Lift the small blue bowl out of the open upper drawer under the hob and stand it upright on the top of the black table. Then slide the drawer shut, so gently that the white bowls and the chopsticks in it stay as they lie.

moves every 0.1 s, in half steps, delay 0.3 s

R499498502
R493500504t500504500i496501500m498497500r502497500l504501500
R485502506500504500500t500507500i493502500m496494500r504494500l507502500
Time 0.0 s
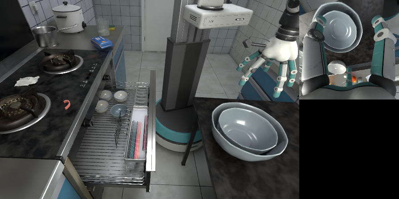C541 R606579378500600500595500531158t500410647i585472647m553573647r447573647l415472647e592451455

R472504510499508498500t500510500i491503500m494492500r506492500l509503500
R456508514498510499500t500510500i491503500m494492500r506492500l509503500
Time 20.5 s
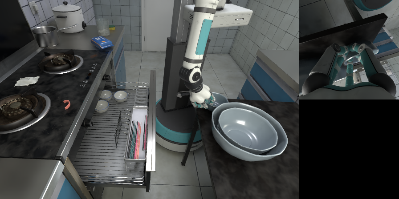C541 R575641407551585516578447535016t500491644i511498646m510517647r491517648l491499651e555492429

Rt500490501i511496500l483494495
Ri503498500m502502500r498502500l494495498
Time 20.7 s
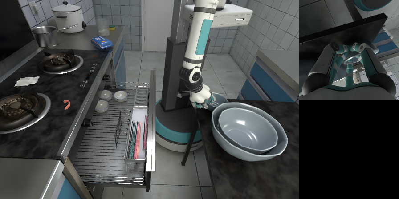C541 R575641407551585516577447535027t500480645i518496647m512519646r488519647l484498651e555492430

Rt500500501l500497500
Rt500501500i499499500l503499501
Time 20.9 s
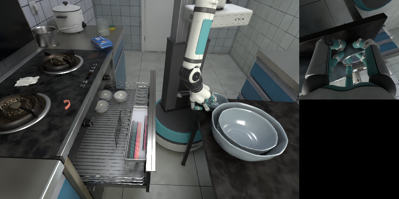C541 R575641407551585516577447535044t500468645i530493647m517523646r483523646l470496648e555492430

Rt500502500i499499500
Ri499499500l502499500
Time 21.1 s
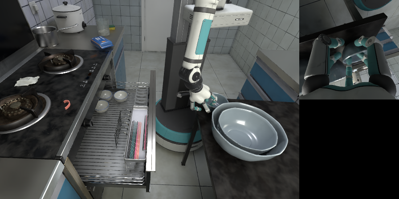C541 R575641407551585516577447535047t500466646i532492647m518524646r482525646l466493646e555492430

hold
Rt500501501i499500500l501499500
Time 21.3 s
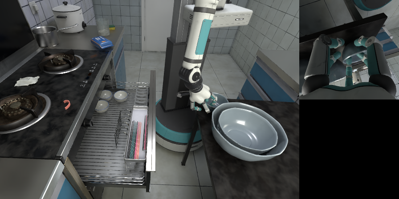C541 R575641407551585516577447535047t500467646i531492647m518524646r482525646l468492647e555492430

Ri499500500l501500500
hold
R501496502l501500499
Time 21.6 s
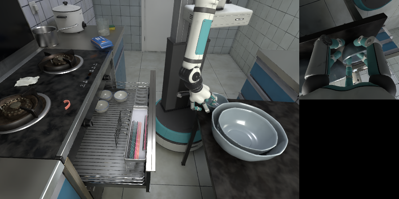C541 R575641407551585516577447535045t500469647i530491647m518524646r482525646l470491647e555492430

hold
R501496502i499500500
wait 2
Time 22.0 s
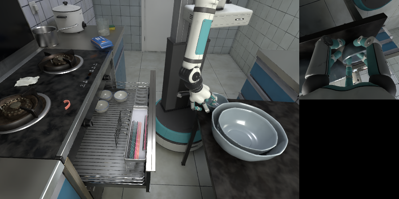C541 R575641407551585516577447535045t500469647i530491647m518524646r482525646l470491647e555492430

hold
hold
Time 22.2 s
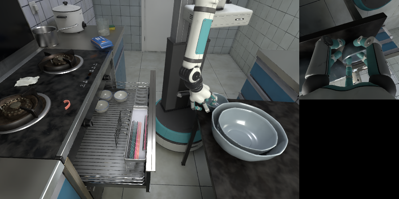C541 R575640407551585516577447535045t500469647i529491647m518524646r482525646l471491646e555491430

hold
R499498504
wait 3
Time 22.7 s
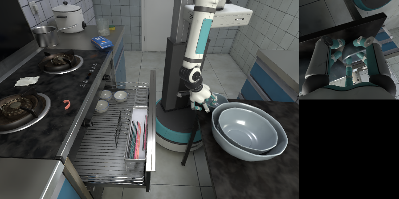C541 R575640408551585516577447535045t500469647i529491647m518524646r482525646l471491646e555491430

R498492501
R494482500
R489466499
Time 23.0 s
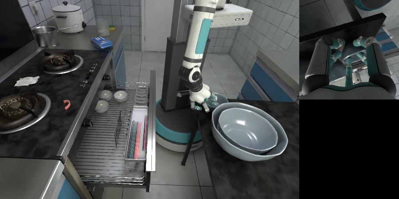C541 R575640408551585516577447535045t500469647i529491647m518524646r482525646l471491646e555491430

R485452498
R472452505502506501500
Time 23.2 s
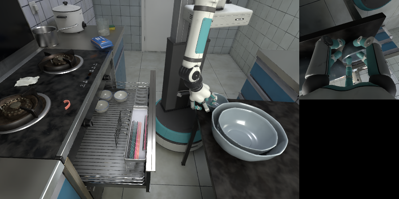C541 R574639408551585516577447535045t500469647i529491647m518524646r482525646l471491646e555490430

R459462517505514505500
R447484535506524507500
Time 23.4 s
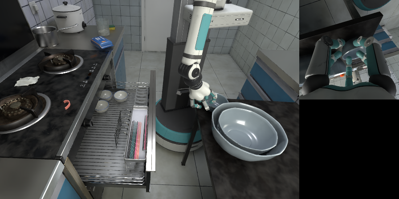C541 R573634407551585516577447535045t500469647i529491647m518524646r482525646l471491646e554486432

R438504547508530508500
R433514553511532510500
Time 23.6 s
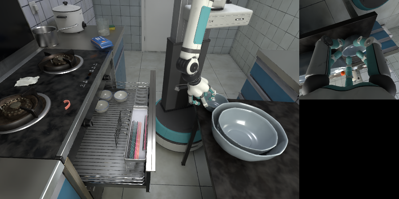C541 R568630409550585515580448530045t500469647i529491647m518524646r482525646l471491646e552482435

R433516553509534512500
R435520552509534512500
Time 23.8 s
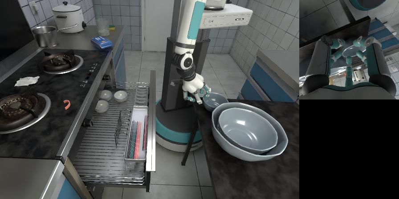C541 R562630414549586512584449519045t500469647i529491647m518524646r482525646l471491646e547481438

R437524552509534510500
R444536546509534510500
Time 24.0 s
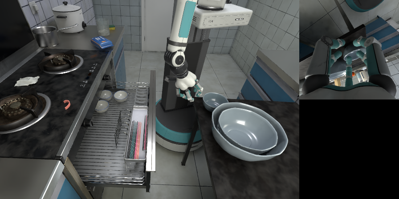C541 R554632419547588509588452505045t500469647i529491647m518524646r482525646l471491646e542480441

R453548541511534511500
R463566533511532511500
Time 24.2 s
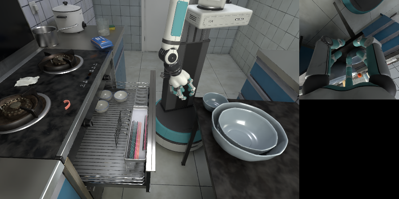C541 R547635425545589506589456492045t500469647i529491647m518524646r482525646l471491646e536481445

R475582523509530510500
R489590511507528511500
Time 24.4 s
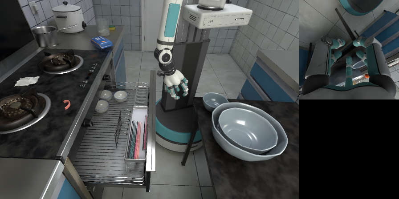C541 R541640429542591504589460478045t500469647i529491647m518524646r482525646l471491646e531485446

R499594504506526509500
R502596501506524509500
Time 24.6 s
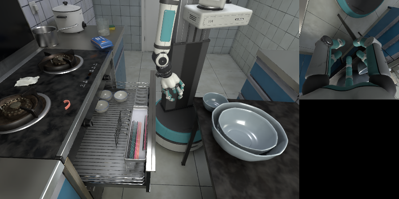C541 R538649432539592502587464467045t500469647i529491647m518524646r482525646l471491646e527492446

R502594501506522509500
R501584502506520507500
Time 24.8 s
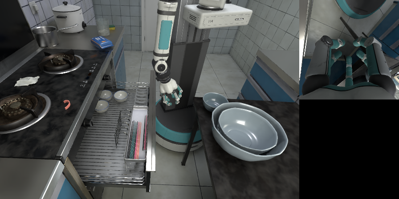C541 R538660432537593501584467457045t500469647i529491647m518524646r482525646l471491646e526501444

R496572501504518507500
R486550502502514506500
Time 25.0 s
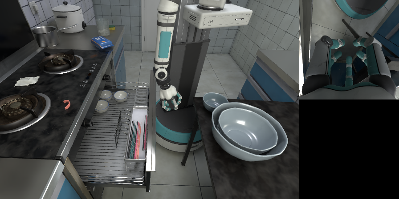C541 R538671432534594501581471449045t500469647i529491647m518524646r482525646l471491646e525511442

R478528502501508504500
R476510502
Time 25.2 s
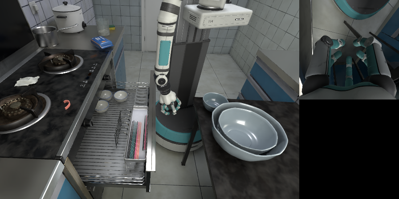C541 R537679432532595500578474443045t500469647i529491647m518524646r482525646l471491646e525519441

R478500502
R477498500
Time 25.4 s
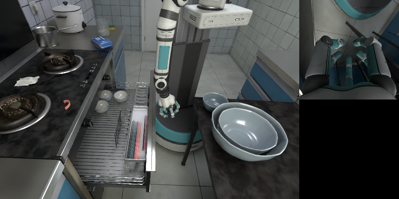C541 R535683432531595500576475440045t500469647i529491647m518524646r482525646l471491646e524522442

R477498500
R474498503499500504500
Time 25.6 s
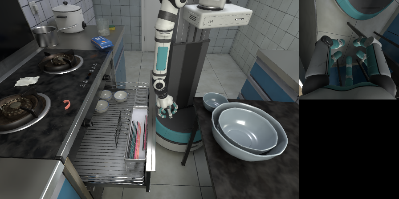C541 R532683432531595500576475440045t500469647i529491647m518524646r482525646l471491646e523523443

R463498501500500506500
R452496500499500504500l500499501
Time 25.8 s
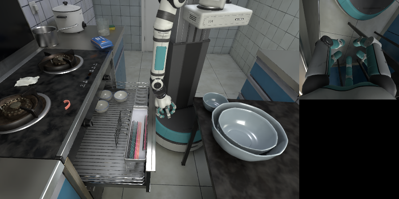C541 R530683432531595500576475440045t500470647i529491647m518524646r482525646l471491646e522523444

R444496500500500506500
R436496500500500508500
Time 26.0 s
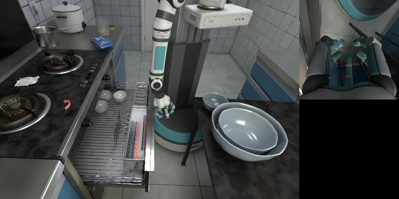C541 R527684433528596500577478440045t500470646i529491647m518524646r482525646l471491646e521523445

R428496500500500508500l501499500
R421496500498498509500
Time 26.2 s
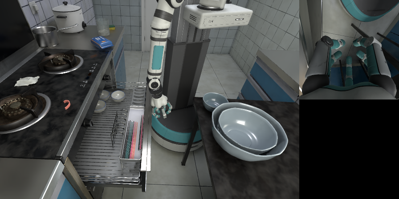C541 R521684433526597500577479440045t500470646i529491647m518524646r482525646l471491647e520523447

R415496500499498511500
R413494500501498510500
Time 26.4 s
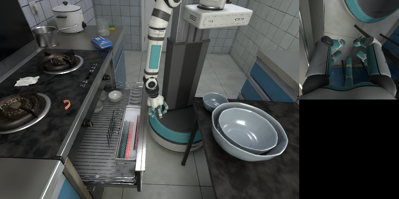C541 R514684433523597500577482439044t500470646i529491647m518524646r482525646l471491647e518524449

R413494498501500510500t500497501l500501500
R413494498499500513500
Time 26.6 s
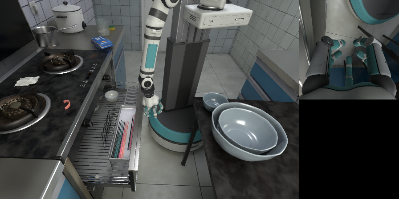C541 R505684433519598500578484440044t500471646i529491647m518524646r482525646l471490647e515525451

R413494500499498513500
R413494500499498513500t500497500
